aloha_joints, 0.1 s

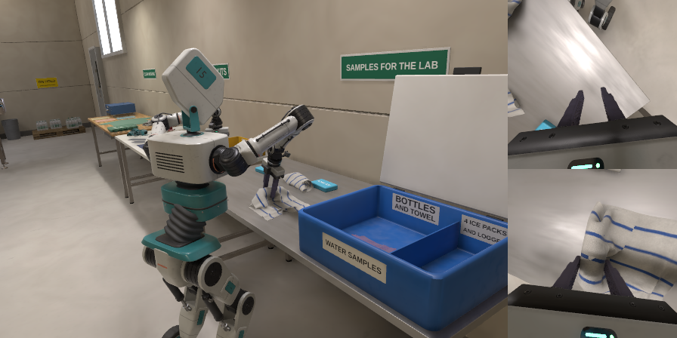R joints -54 144 41 116 -68 36 79, 432 -114 56, 11 32 -94, -32 -88 -34, 56. L joints 111 47 -99 90 -76 96 -102, 493 266 182, 0 0 -100, -57 82 0, 42. Torso joints 300. Base. Camera -962 -1156 687, 75 60 -28, 61 -79 -7
[1.942, 0.819, -1.736, 1.577, -1.320, 1.679, -1.787, 0.33, -0.948, 2.520, 0.709, 2.029, -1.183, 0.628, 1.382, 0.44, 0.300, 0.000, 0.000, 0.000]

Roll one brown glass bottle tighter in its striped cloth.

[1.942, 0.820, -1.736, 1.577, -1.319, 1.679, -1.787, 0.33, -1.010, 2.540, 0.746, 2.009, -1.247, 0.623, 1.440, 0.37, 0.300, 0.000, 0.000, 0.000]
